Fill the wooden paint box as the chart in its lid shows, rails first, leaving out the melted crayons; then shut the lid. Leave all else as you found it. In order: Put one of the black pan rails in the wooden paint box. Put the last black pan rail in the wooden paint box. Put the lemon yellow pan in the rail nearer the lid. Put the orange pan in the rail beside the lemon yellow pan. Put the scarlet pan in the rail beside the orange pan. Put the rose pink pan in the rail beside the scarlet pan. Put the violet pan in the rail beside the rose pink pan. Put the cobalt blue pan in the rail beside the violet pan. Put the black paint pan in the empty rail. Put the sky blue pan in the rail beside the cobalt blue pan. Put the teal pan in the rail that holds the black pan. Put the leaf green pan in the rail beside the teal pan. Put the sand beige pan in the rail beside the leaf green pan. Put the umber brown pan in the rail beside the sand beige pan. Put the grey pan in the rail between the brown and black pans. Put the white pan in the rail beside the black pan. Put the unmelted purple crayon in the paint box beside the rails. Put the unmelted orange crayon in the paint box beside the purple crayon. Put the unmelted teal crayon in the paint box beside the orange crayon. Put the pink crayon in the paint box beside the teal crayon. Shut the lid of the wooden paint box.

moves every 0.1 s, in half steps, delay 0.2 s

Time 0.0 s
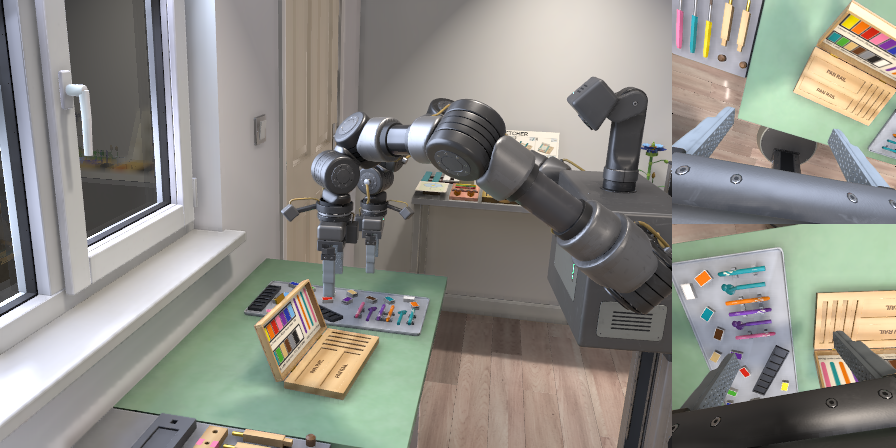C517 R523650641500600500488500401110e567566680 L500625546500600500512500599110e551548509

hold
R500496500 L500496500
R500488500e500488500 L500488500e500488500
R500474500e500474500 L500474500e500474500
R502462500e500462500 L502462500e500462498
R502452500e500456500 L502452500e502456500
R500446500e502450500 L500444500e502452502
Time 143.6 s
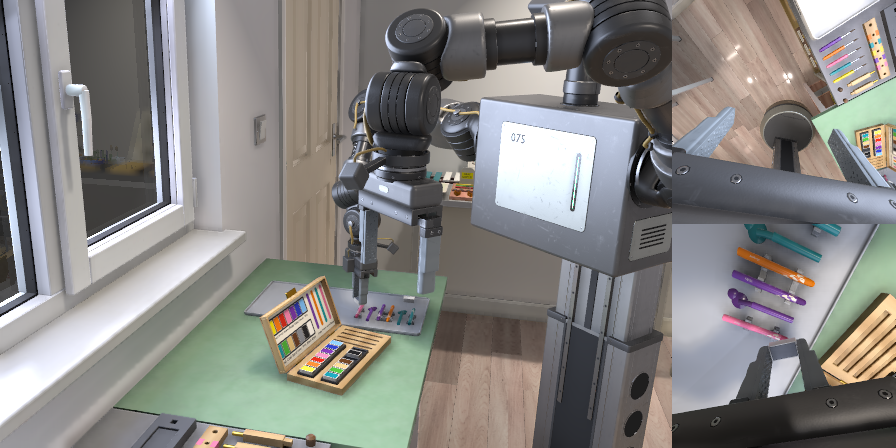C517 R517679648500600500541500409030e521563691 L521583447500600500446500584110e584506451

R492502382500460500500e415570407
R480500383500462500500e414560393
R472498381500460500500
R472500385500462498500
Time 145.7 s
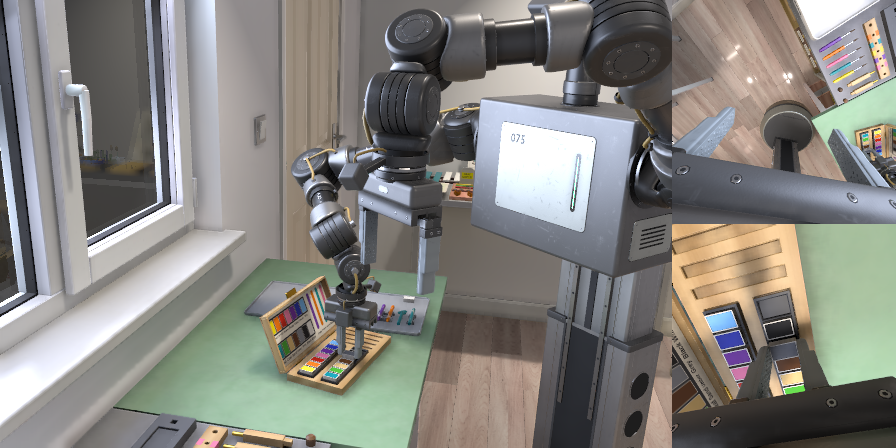C517 R509686588500600500590500457030e488593640 L521583447500600500446500584110e584506451

R500506500
hold
hold
hold
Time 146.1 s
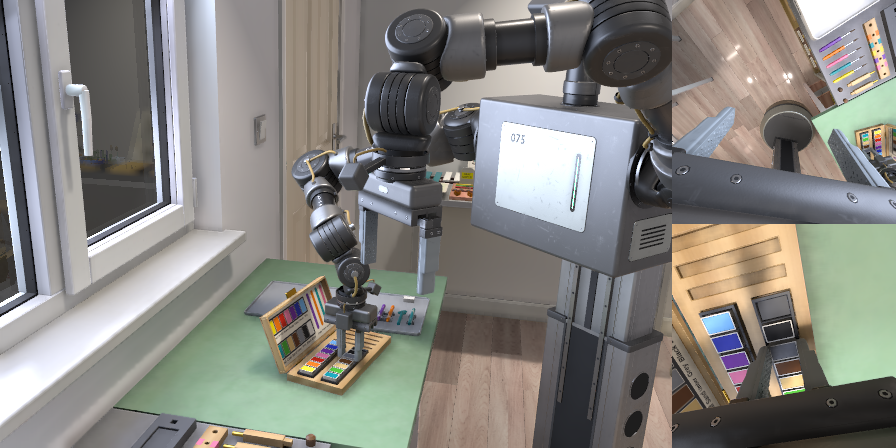C517 R509687588500600500590500456030e488594640 L521583447500600500446500584110e584506451

hold
R500498500500500500511
hold
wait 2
R500498500
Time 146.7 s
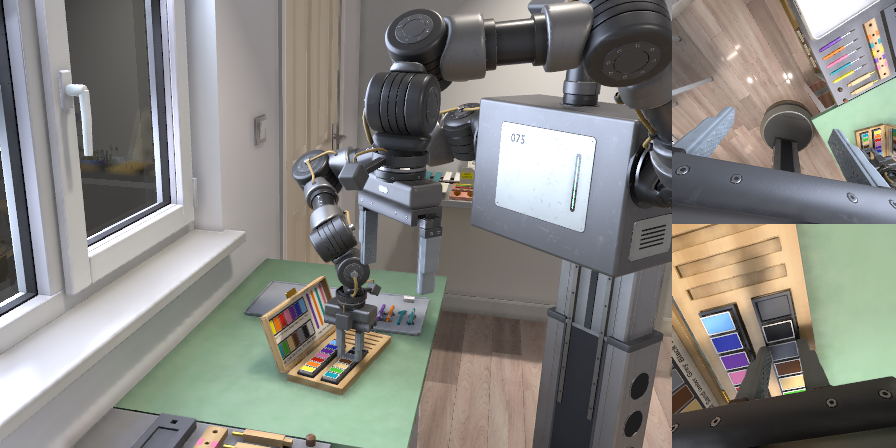C517 R509687588500600500590500457039e488594640 L521583447500600500446500584110e584506451

R500490500
R502480504
R511468520500498500500
R519460541500496500500
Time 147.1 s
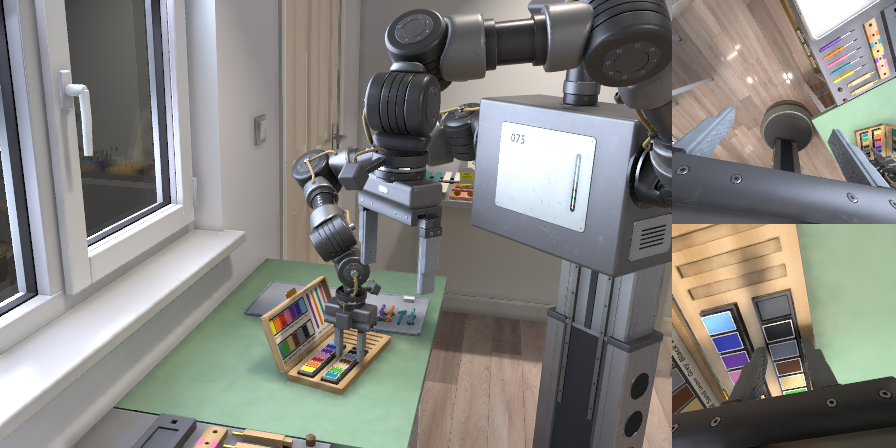C517 R509687588500600500590500456041e488594640 L521583447500600500446500584110e584506451

R531468571500494500500e516470565
R539484595500494500500e531472589
R546496606500492500500
R548500610500492500500
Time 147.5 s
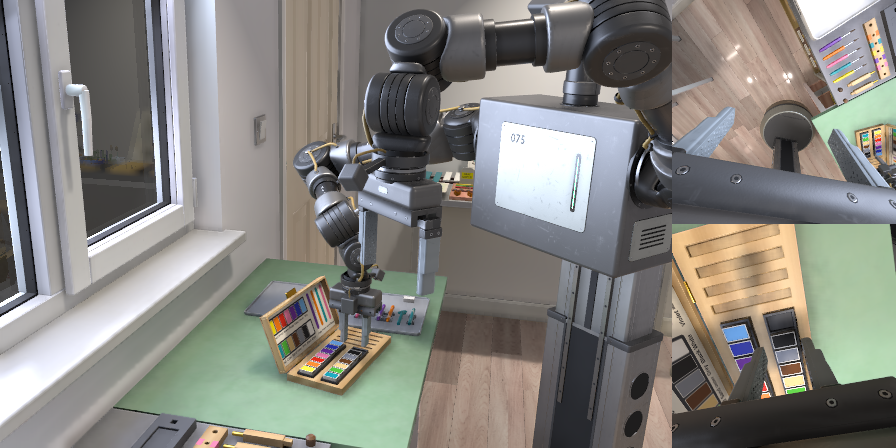C517 R513680596500600500591500459041e489589648 L521583447500600500446500584110e584506451

R548500608500492500500
R548498606500492500500
R548498604500492500500
R548500606500492500500
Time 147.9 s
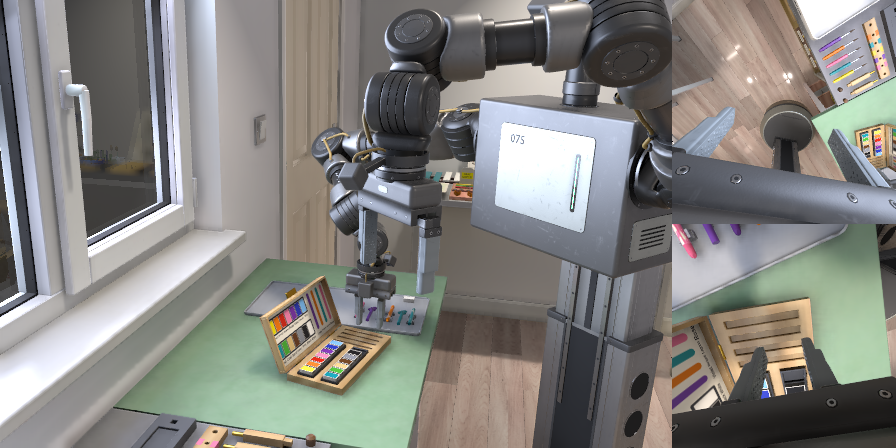C517 R522680617500600500593500464041e501583669 L521583447500600500446500584110e584506451

R546500606500492500500
R544500607500492500500
R544498607500492500500
R544498607498492500500
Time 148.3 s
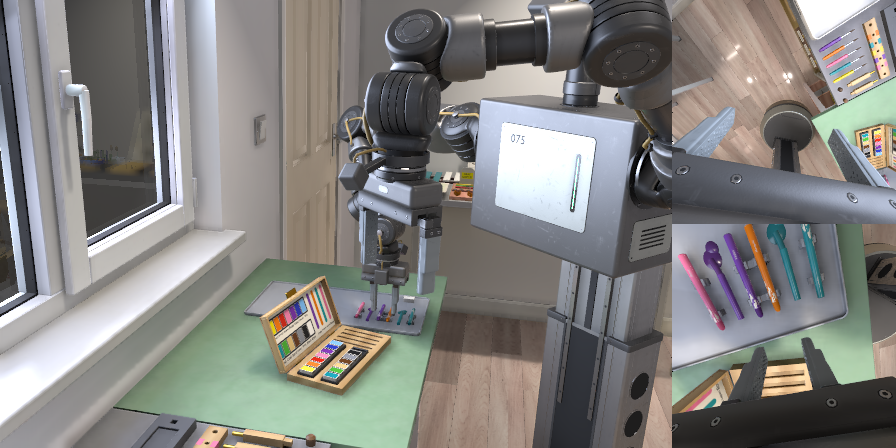C517 R532680639500600500595500469041e517570688 L521583447500600500446500584110e584506451

R546498606498492500500e549442526
R546500606500492502500e537454519
R544504603500492502500e518474507
R541508599500492500500e494488496
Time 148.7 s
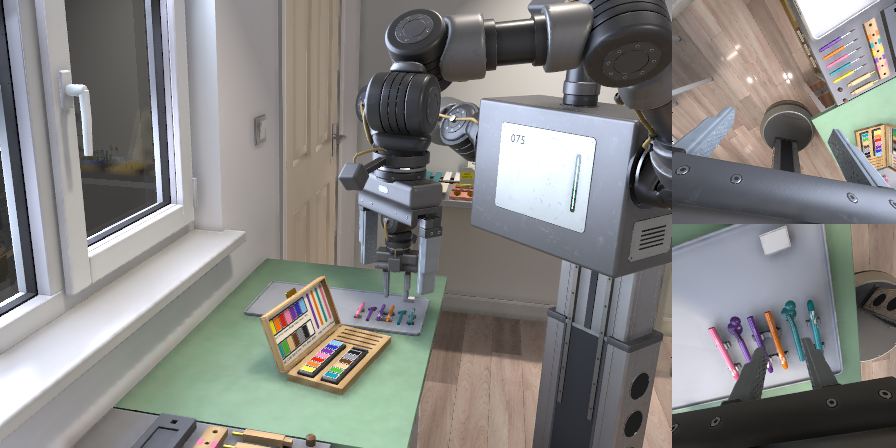C517 R542679661501600500597499474041e527556695 L521583447500600500446500584110e584506451

R533520577500494500500e476516489
R524530555500496500500e472540487
R513532530e482542493
R506526514e488532494 Le498500500
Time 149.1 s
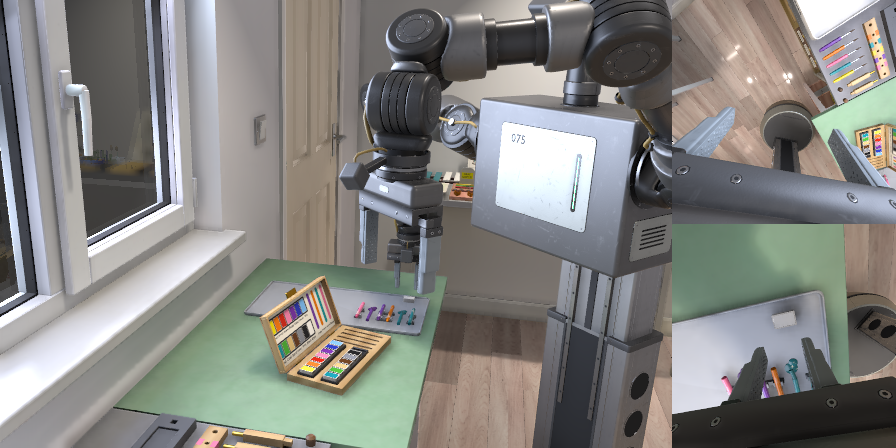C517 R550681680500600500598500479041e528554695 L521583447500600500446500584110e584506451

hold
hold
R500500498
hold
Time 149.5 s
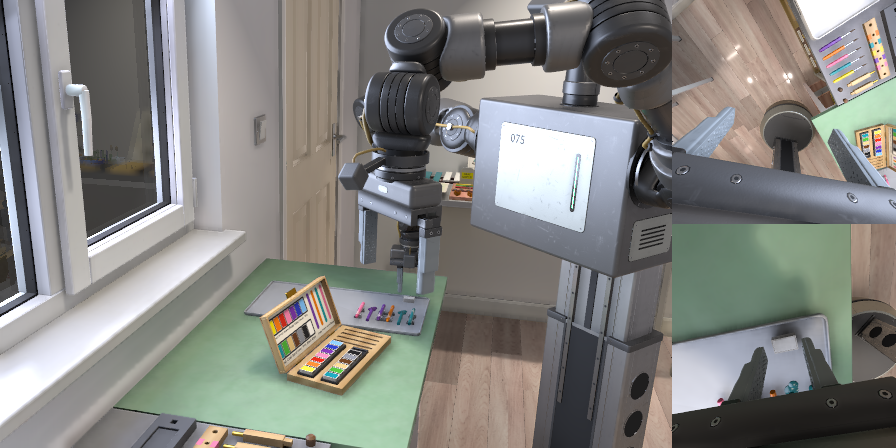C517 R552687684500600500598500480041e525560693 L521583447500600500446500584110e584506451

hold
R500512498
R500524498
R500526498
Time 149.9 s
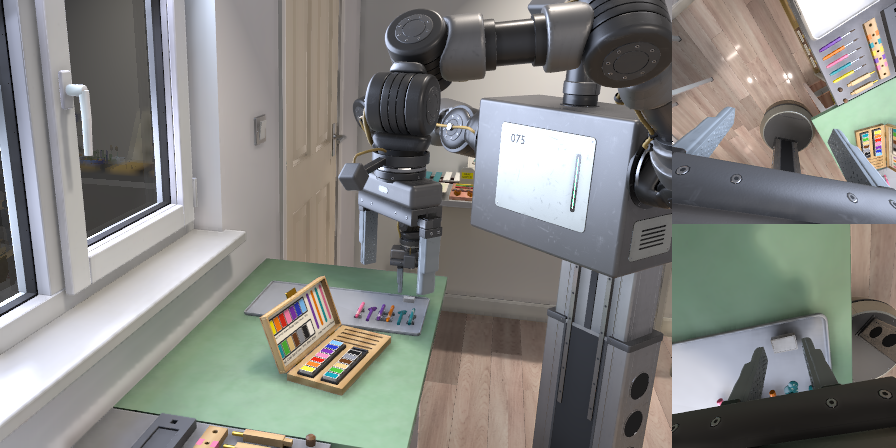C517 R552687684500600500598500480041e525560693 L521583447500600500446500584110e584506451

R500518500
R500510500
hold
hold
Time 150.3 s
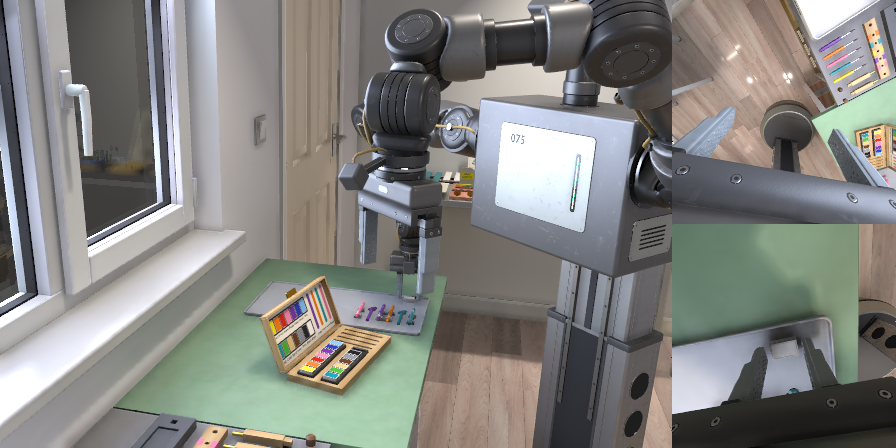C517 R552691684500600500598500480041e524565693 L521583447500600500446500584110e584506451

hold
R500498500500500500487
hold
hold
hold
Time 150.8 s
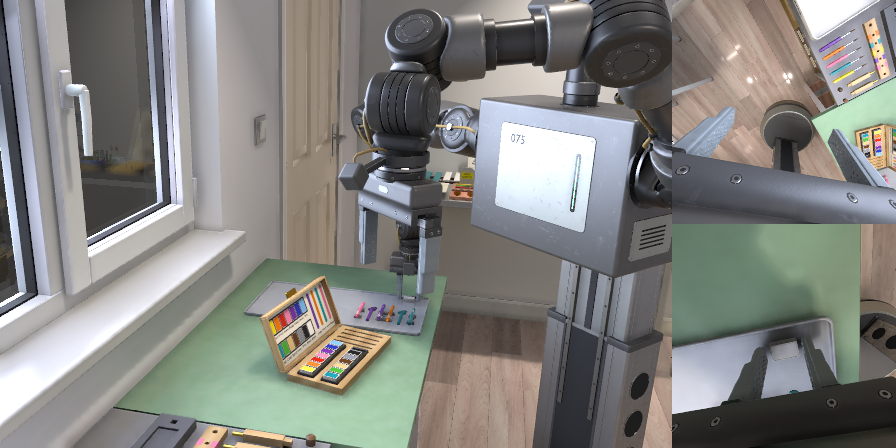C517 R552691684500600500598500480041e523566692 L521583447500600500446500584110e584506451

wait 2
R500494500500500500497
R500484500
R498468492
R493448480
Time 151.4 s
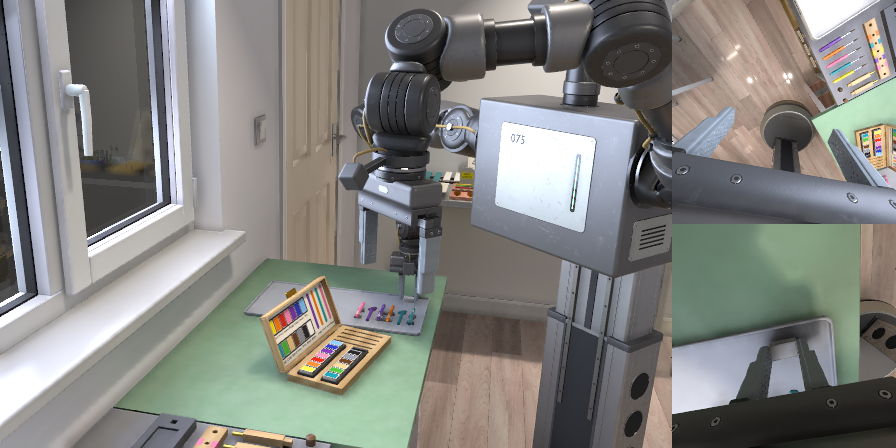C517 R552691684500600500598500480030e524565693 L521583447500600500446500584110e584506451

R482446457498504500500
R469458425498506500500
R457476401500508500500
R452490394500508500500
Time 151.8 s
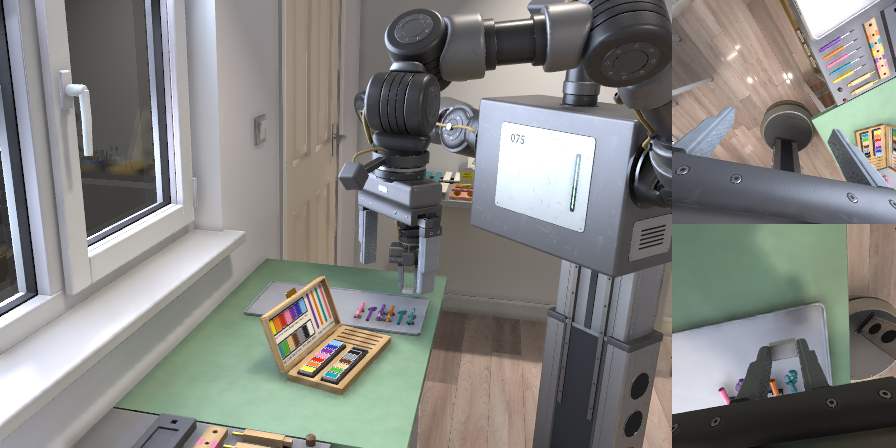C517 R550682680500600500598500479030e525555694 L521583447500600500446500584110e584506451

R452498394500510500500
R454502392500510500500
R456502391500508500500
R456500391500508498500
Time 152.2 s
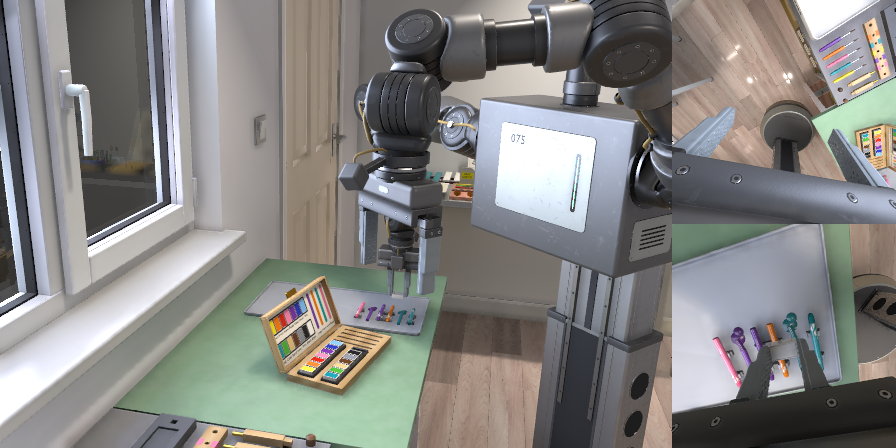C517 R541679659500600500596500473030e524556693 L521583447500600500446500584110e584506451

R454500394500508498500
R452500396500510500500
R452500394502510500500
R452500394502508500500
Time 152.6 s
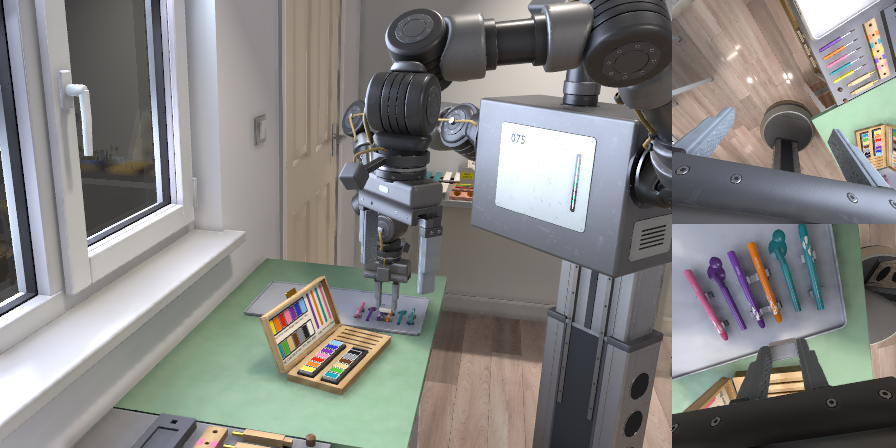C517 R531679637500600499594499467030e516571687 L521583447500600500446500584110e584506451

R454500396502508500500
R456502397502510500500e434556394
R461508407502508500500e438534398
R469516425502506500500e449516412
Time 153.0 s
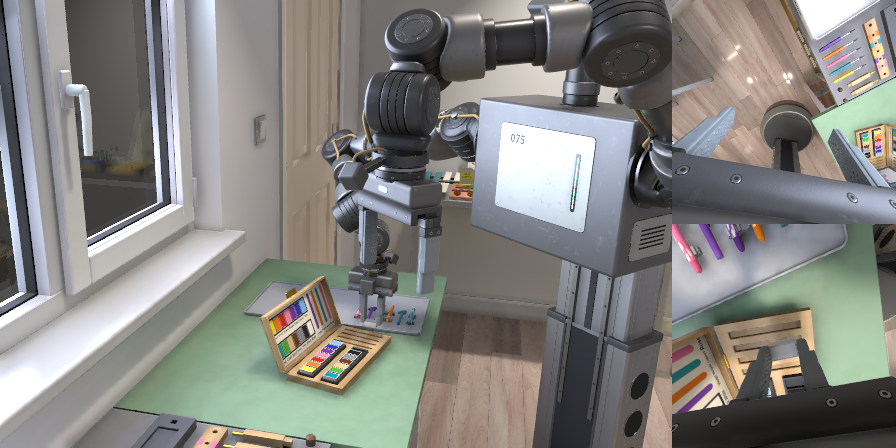C517 R521679616500600499592500462030e504588671 L521583447500600500446500584110e584506451

R480520449500504500500e466504439
R489520474
R496516492
hold
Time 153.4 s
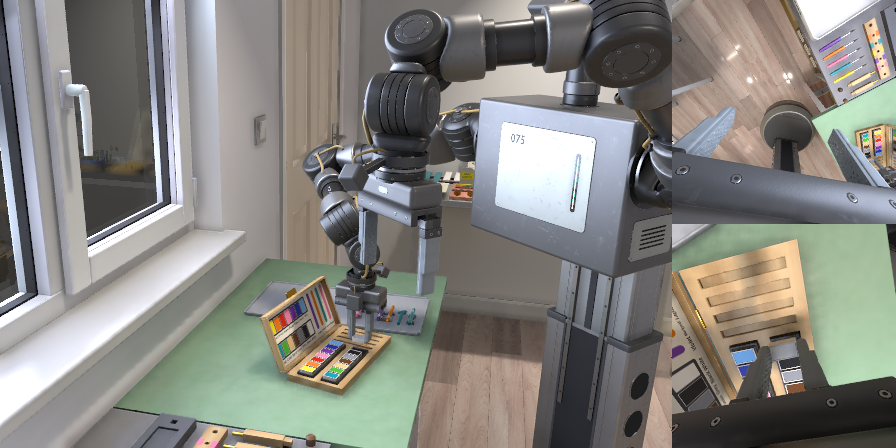C517 R515682600500600500590500457030e493593653 L521583447500600500446500584110e584506451

R500502500
hold
hold
R502502500
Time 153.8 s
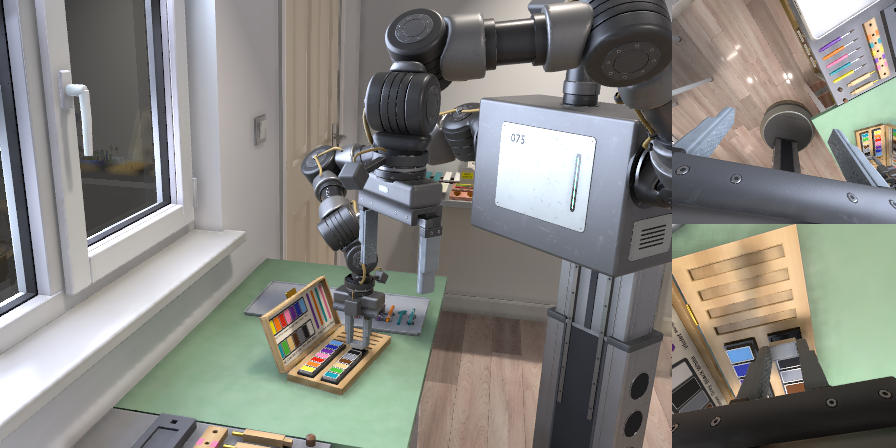C517 R514684599500600500590500457030e493593652 L521583447500600500446500584110e584506451

R504506498
R504510498
R502512500
R500510500
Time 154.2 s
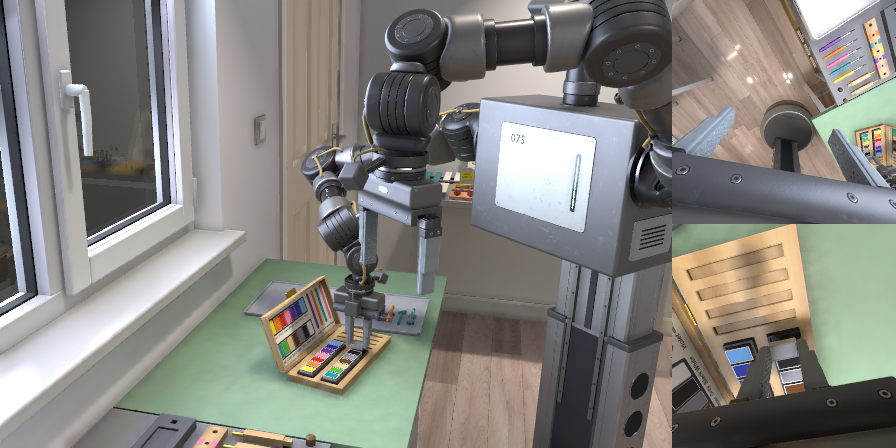C517 R514685599500600500590500457030e493594652 L521583447500600500446500584110e584506451

R500508500
R500506500
R500506500
hold
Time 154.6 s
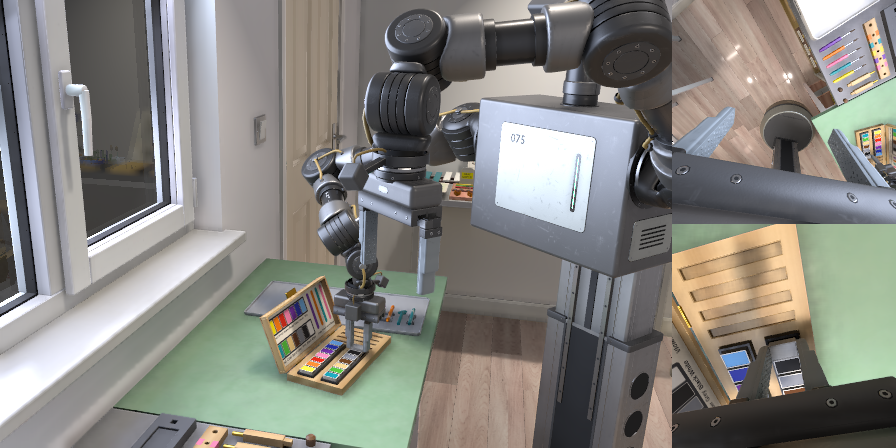C517 R514687598500600500590500457030e493595652 L521583447500600500446500584110e584506451

hold
hold
R502500500500500500504
hold
R500498500
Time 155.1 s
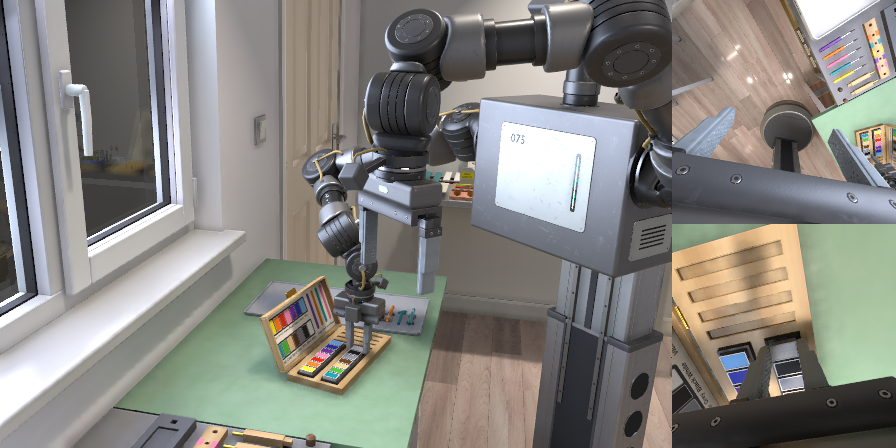C517 R514688598500600500590500457030e494595652 L521583447500600500446500584110e584506451

R500498500
R500494500
R500488500
R502474510
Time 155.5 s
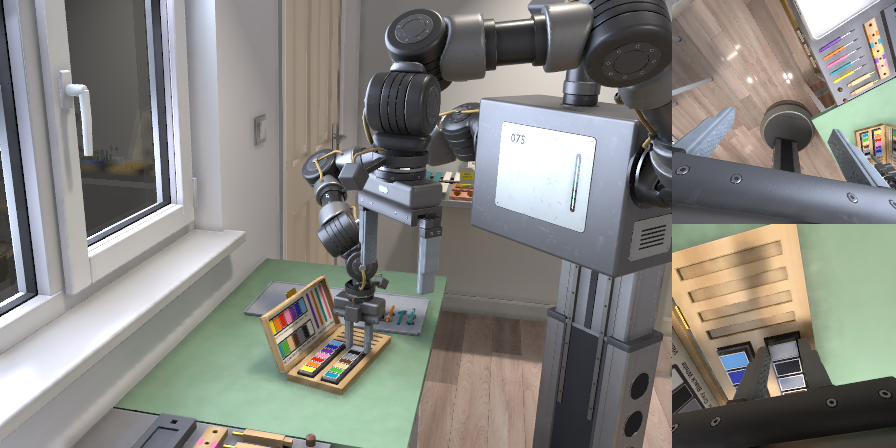C517 R514687598500600500590500457034e494595652 L521583447500600500446500584110e584506451

R507462526500498500500
R514462550500494500500
R521476577500492500500
R527488595500490500481
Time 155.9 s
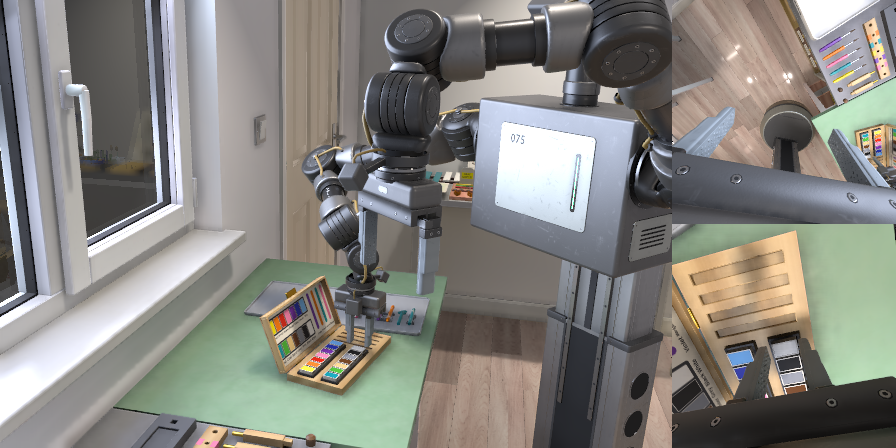C517 R515683600500600500590500457034e494592654 L521583447500600500446500584110e584506451

R528496603500490500500
R528498603500488500500
R526500601500488500500
R527498599500490500500
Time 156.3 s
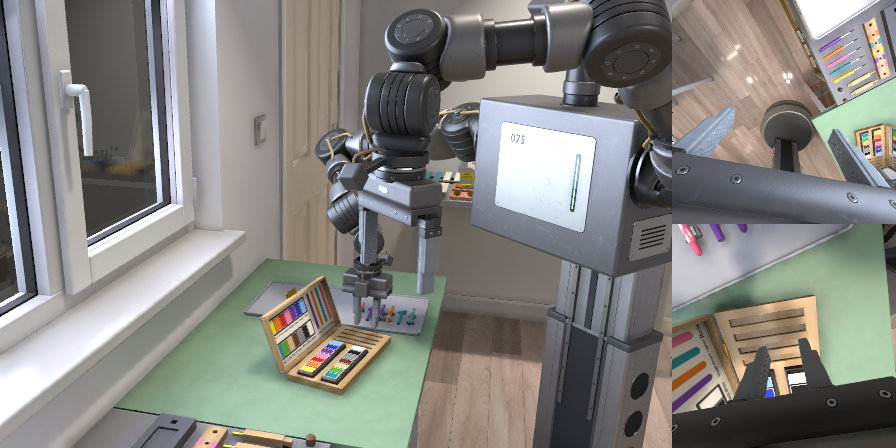C517 R520679618500600500593500463032e503584672 L521583447500600500446500584110e584506451

R527498599500490500500
R525502597500488500500
R523506597500488500500
R521514583500490500500
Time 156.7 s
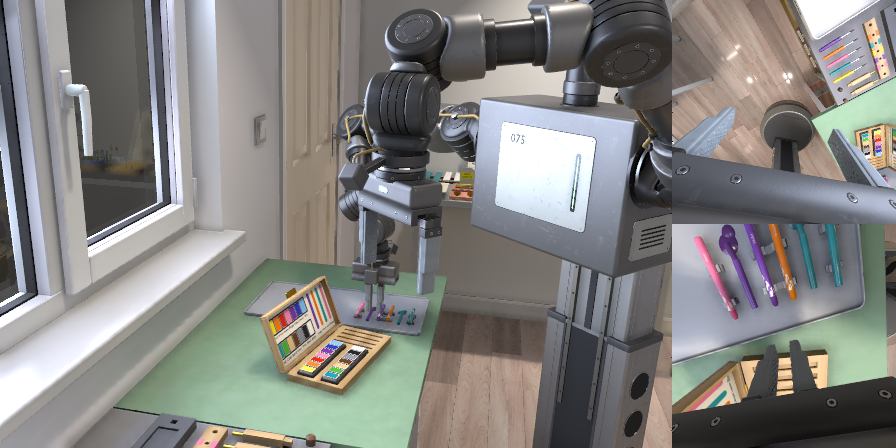C517 R525679638500600500595500470015e516569687 L521583447500600500446500584110e584506451

R516524565
R511530540500496500500
R507526520
R502518506
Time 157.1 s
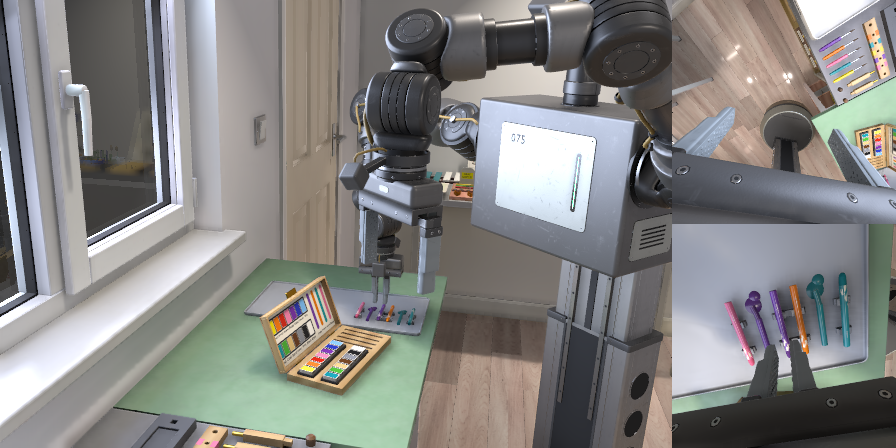C517 R530682655500600500597500477015e523560692 L521583447500600500446500584110e584506451

hold
hold
hold
R500512496
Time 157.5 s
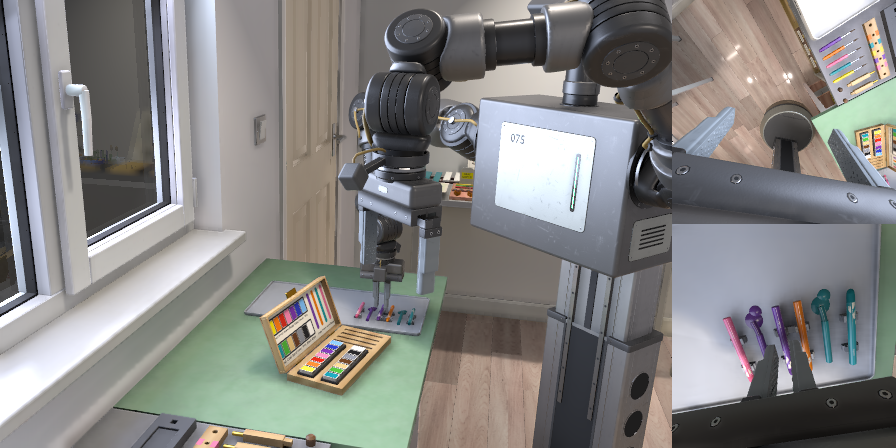C517 R531686658500600500597500478015e522562692 L521583447500600500446500584110e584506451

R500524494
R500526496
R500518498
R500508500
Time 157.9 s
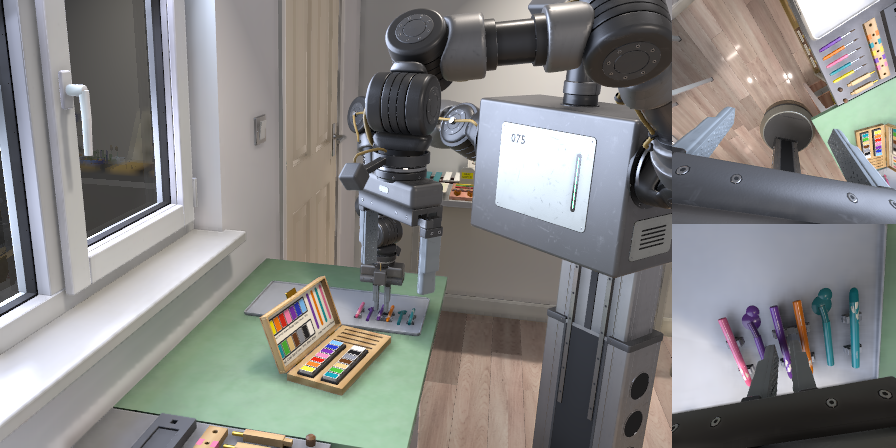C517 R531689657500600500597500478015e521564691 L521583447500600500446500584110e584506451

hold
hold
R500500500498500500493
hold
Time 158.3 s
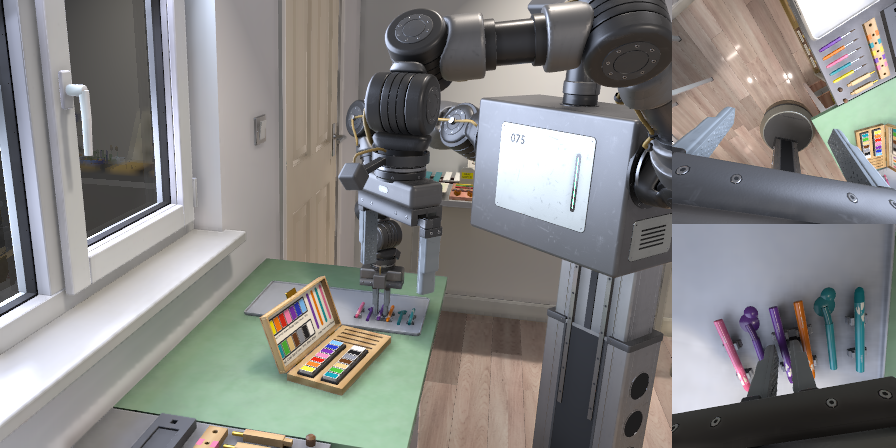C517 R531691657500600500597500478015e520567690 L521583447500600500446500584110e584506451

R500500500500500500500
hold
R500494500
R500484500500500500497
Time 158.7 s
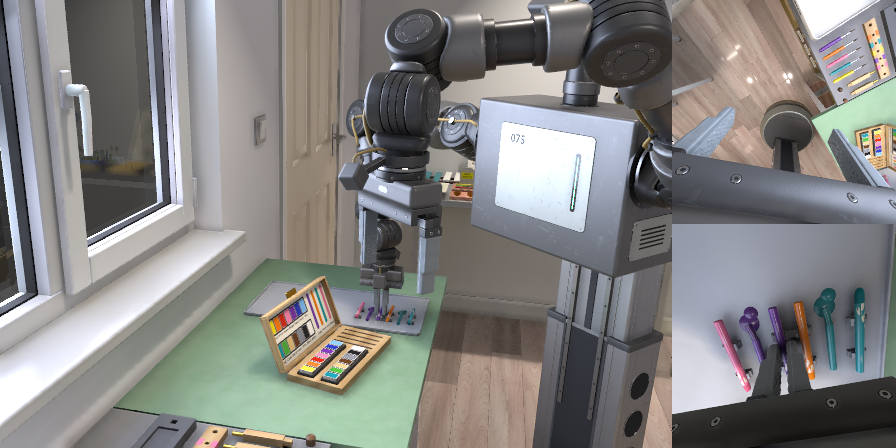C517 R530691657500600500597500478009e520566690 L521583447500600500446500584110e584506451

R500470494500496500500
R496454486500488500500
R489452474500480500500
R485462463500472500500
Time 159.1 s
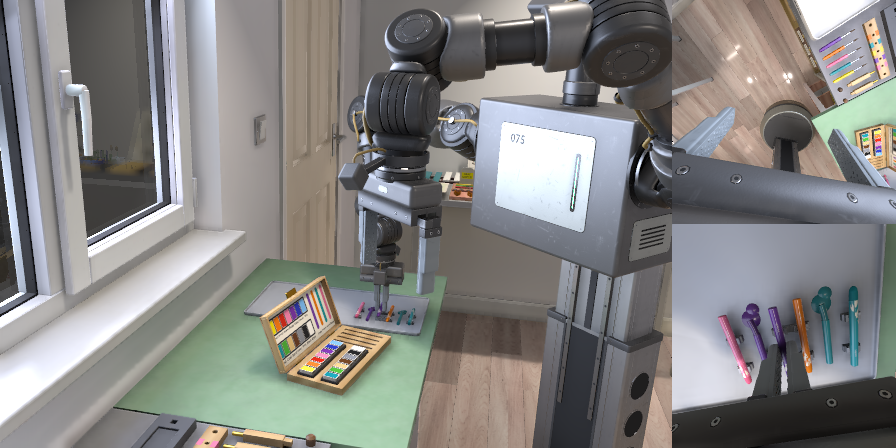C517 R530687657500600500598500480008e521564691 L521583447500600500446500584110e584506451

R482476455500464500500
R480488453500462500500
R480494455500462500500
R480498455500462500500
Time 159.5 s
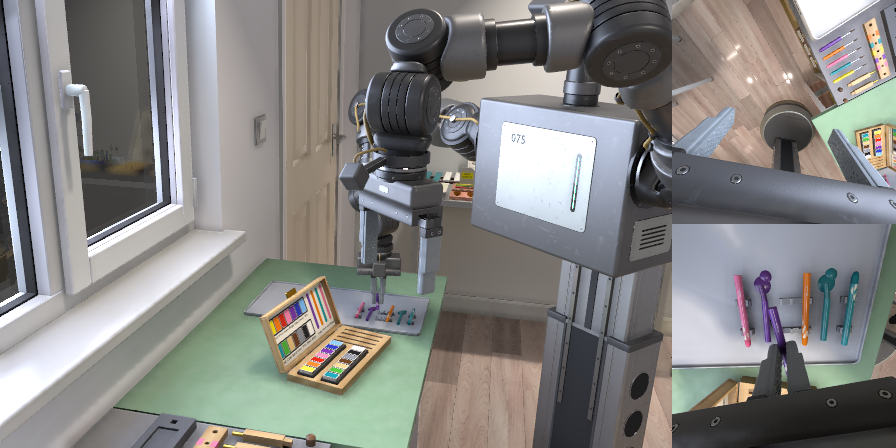C517 R527680649500600500600500501008e522561691 L521583447500600500446500584110e584506451

R482500453500462500500
R482500451500462500500
R482500453500462500500
R480500453500462502500
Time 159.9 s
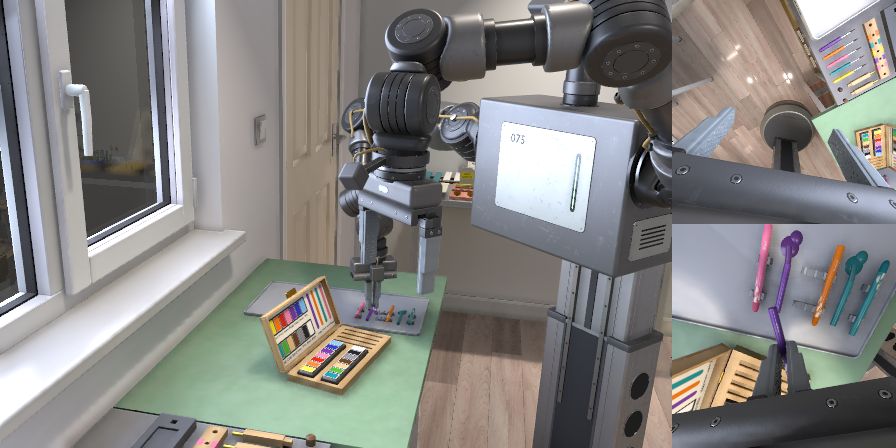C517 R523679640500600500596500527008e517567688 L521583447500600500446500584110e584506451

R480500453500464502500
R480500453500464500500e467532463
R482500453500462500500e465528461
R480500453502462500500
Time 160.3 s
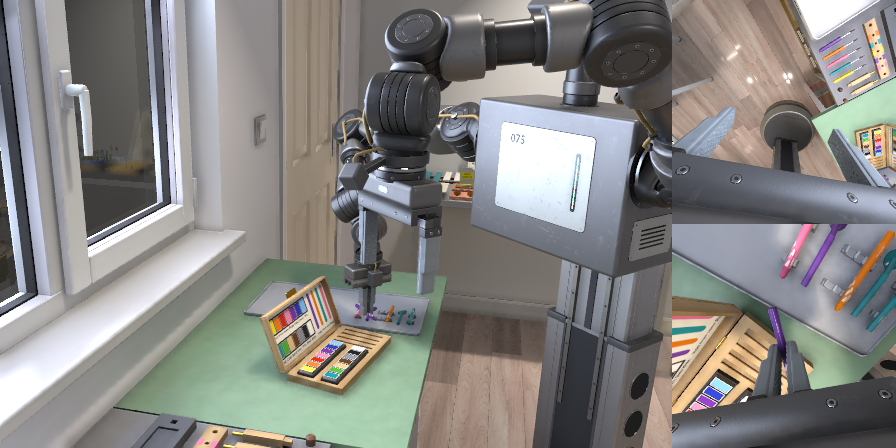C517 R519679630500600500586500551008e512575683 L521583447500600500446500584110e584506451

R482500455502462500500
R480502453500462500500
R482506455500464500500
R484508455500464500500
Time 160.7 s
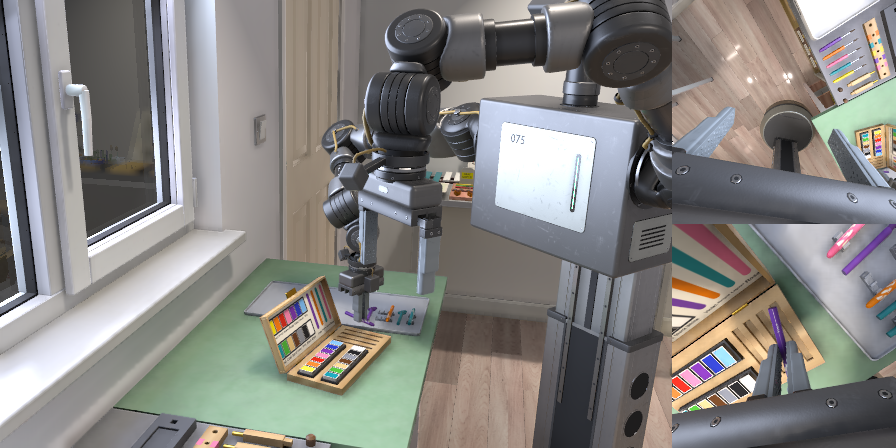C517 R515679621500600500569500573008e505580675 L521583447500600500446500584110e584506451

R485514459500468500500
R487520466500472500500
R489522476500480500500
R496522486
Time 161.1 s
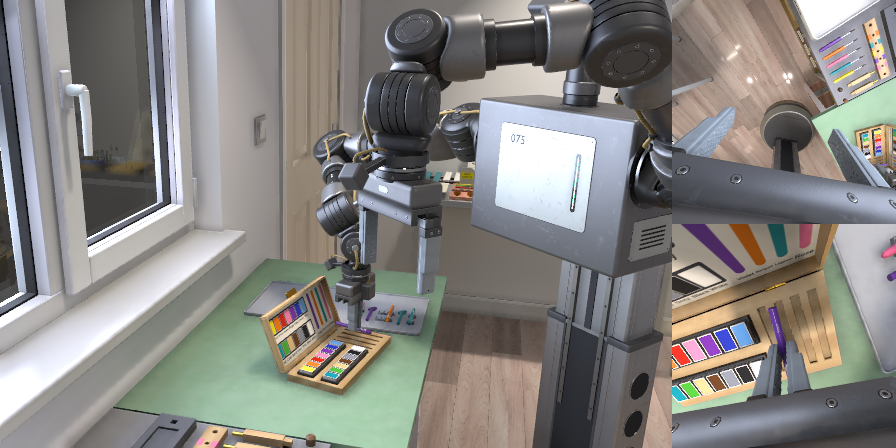C517 R512682612500600500550500587008e500586667 L521583447500600500446500584110e584506451

R498516494500496502500
R500508500
hold
hold
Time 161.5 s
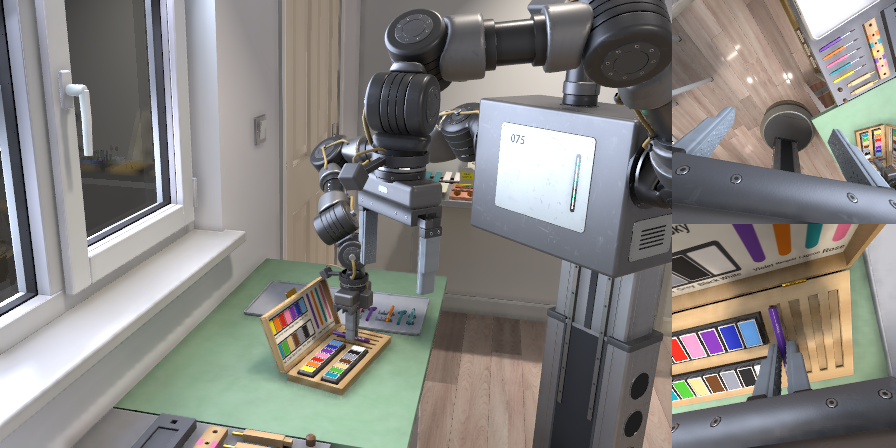C517 R511686609500600500543500590008e498589663 L521583447500600500446500584110e584506451

hold
R504502500
R504506498500500498500
R504510498
R502510500
R502510500
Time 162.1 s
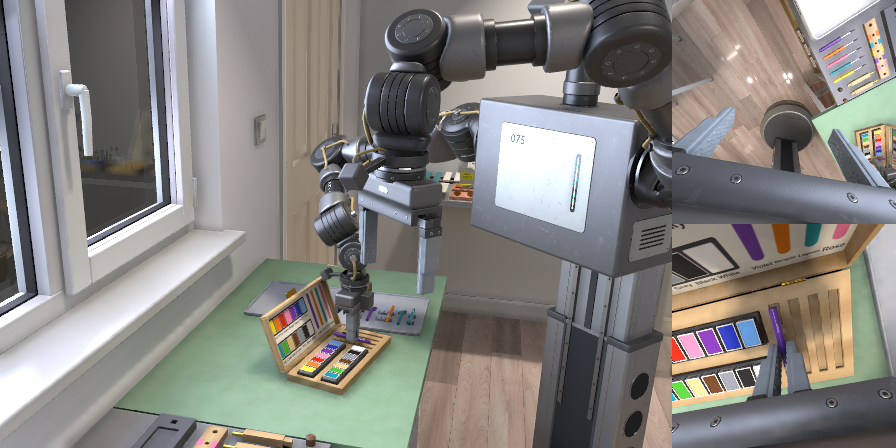C517 R511686609500600500543500590008e498590663 L521583447500600500446500584110e584506451

R500510500
R500508500
R500506500
hold
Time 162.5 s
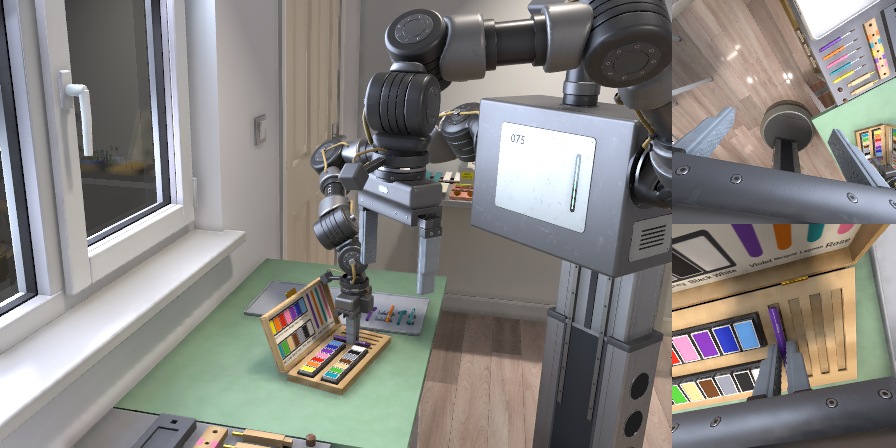C517 R511688609500600500543500590008e498591663 L521583447500600500446500584110e584506451

hold
hold
R500498500500500500504
hold
hold
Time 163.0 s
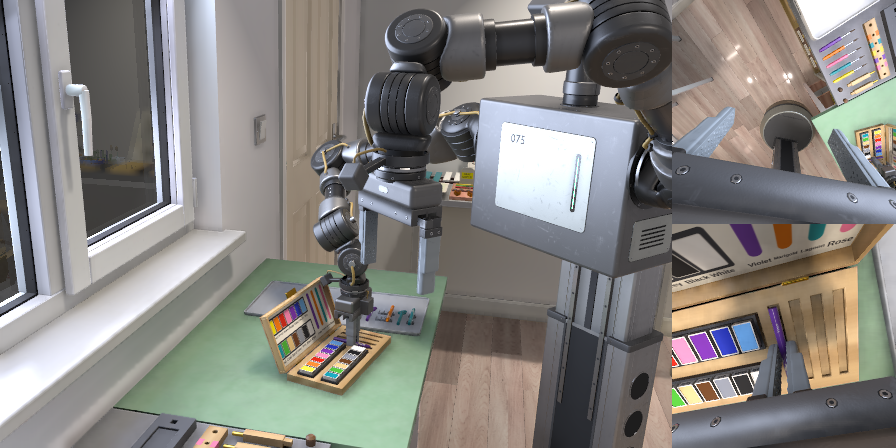C517 R511689609500600500543500590008e499592663 L521583447500600500446500584110e584506451

hold
R500494500
R500486500
R504474506500504500500
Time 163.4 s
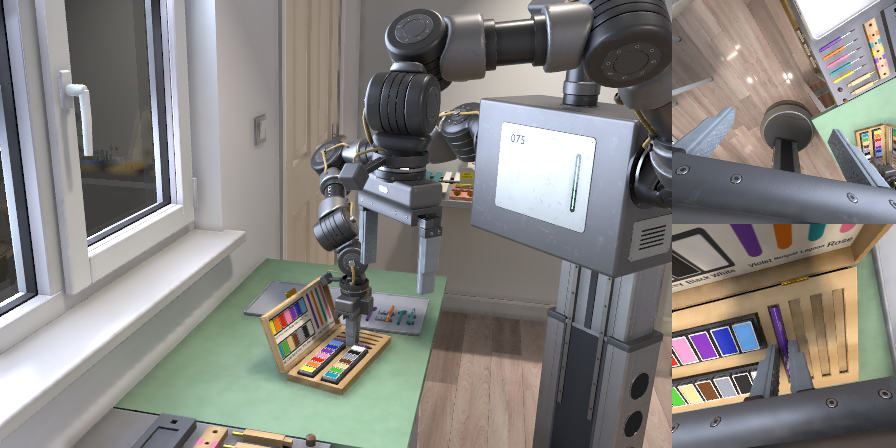C517 R511689609500600500543500590012e499591663 L521583447500600500446500584110e584506451

R511460516500512500500
R515460527500522500500
R519468535500530500500
R524482543500536500504
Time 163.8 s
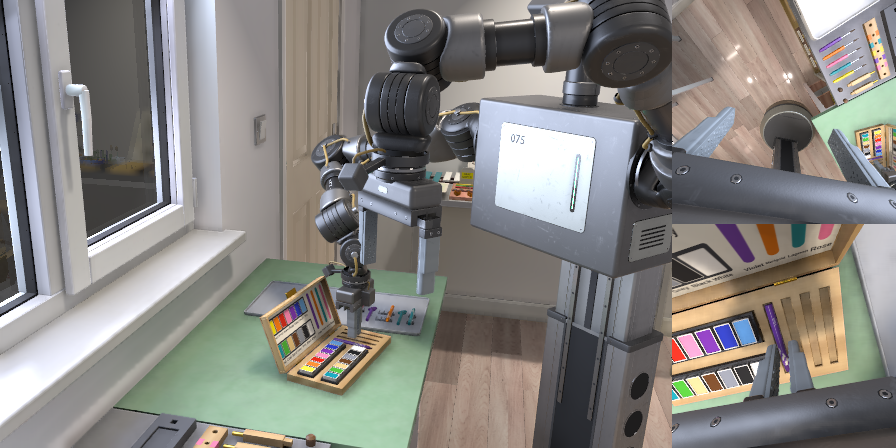C517 R512683611500600500548500588012e499589665 L521583447500600500446500584110e584506451

R526490545500538500500
R526496547500538500500
R524498545500536500500
R526500545500536500500
